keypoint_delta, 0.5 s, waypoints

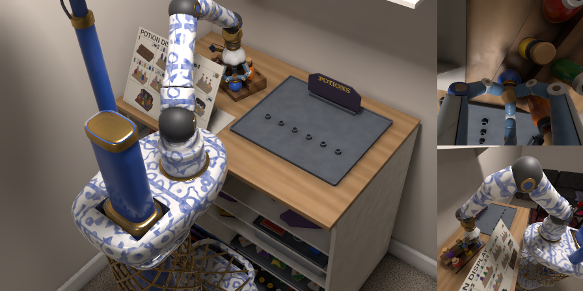R -31 1335 1678, 0 100 1, 84 -1 54, 19, tips 0 -19 130, 13 8 130, -15 9 130. Base. Camera 1409, -5 71 70, 100 7 0

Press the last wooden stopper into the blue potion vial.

R500493500492500495507500504t500494501i506503500m495503500 B500500500
